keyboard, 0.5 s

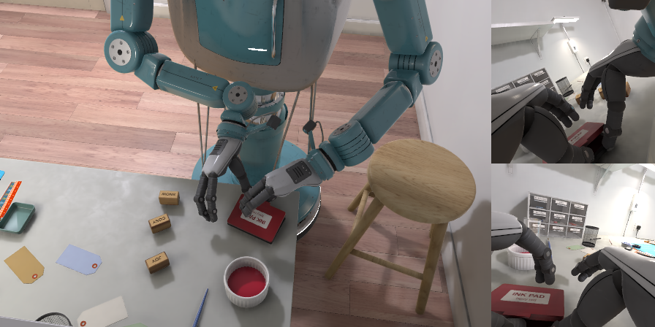R -24 727 522, 23 79 -57, -72 -25 -65, 85, tips 17 -3 124, 21 97 125, 4 97 125. L 27 715 518, -54 84 -4, 65 45 62, 44, tips 15 -18 125, 21 -76 125, 4 -76 125. Camera 755, 1 75 66, 100 -1 0

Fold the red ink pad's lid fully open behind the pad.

R> thumb -1 -1 0 L> a4 r16 s8 x1 thumb 1 0 -1
